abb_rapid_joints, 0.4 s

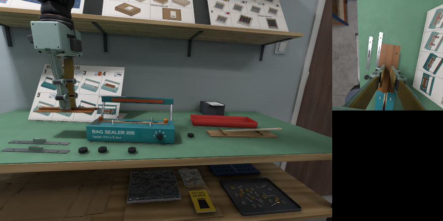R joints 31 45 77 0 59 -23, 805 -470 128, -2 1 -100, -13 -99 0, 20. Torso joints 25. Base. Camera 540 101 237, -14 -96 -23, -99 13 4
MoveAbsJ [31.1,45.3,76.9,-0.5,59.2,-23.4], vmax, fine, tool0;
g_MoveTo 19.5;
Set_torso [25.3];
Set_base [0.0,0.0,0.0];

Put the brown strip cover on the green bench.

MoveAbsJ [29.8,54.5,61.4,-0.2,64.2,-22.3], vmax, fine, tool0;
g_MoveTo 11.0;
Set_base [-0.2,0.0,0.0];
